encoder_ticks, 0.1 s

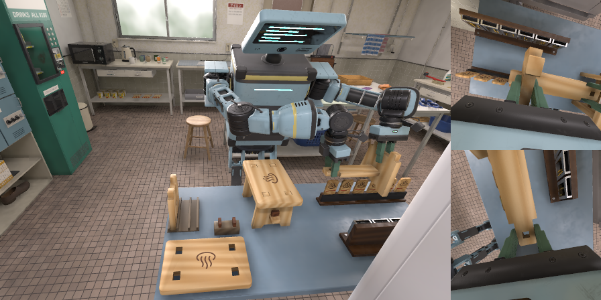R joints 101 -9 -78 70 -99 90 -13, 461 155 219, 0 18 -98, 100 0 0, 34. L joints 89 65 -57 118 -102 98 48, 463 339 264, 26 1 -96, 1 -100 -1, 20. Torso joints 470. Base. Camera 1069 -305 676, -85 10 -51, 9 100 4
3202,1947,1161,2839,925,3068,1896,34,3060,2789,1405,3390,888,3164,2597,20,470,0,0,2048

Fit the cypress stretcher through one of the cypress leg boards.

3201,1948,1162,2841,924,3065,1899,0,3060,2789,1405,3390,890,3163,2597,0,470,0,0,2048
